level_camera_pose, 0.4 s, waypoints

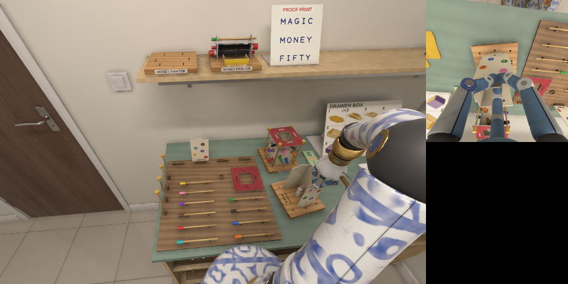R 387 576 386, -1 100 6, -94 -3 33, 0, tips 0 -6 146, 7 3 146, -8 6 146. Base. Head -2 43. Camera 1564, 0 68 73, 100 0 0
R597644347499600506406497533000t500500500i500500500m500500500 B500500500 E500500

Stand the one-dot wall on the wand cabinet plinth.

R597644347500600508407497536000t500510494i487494492m514491491
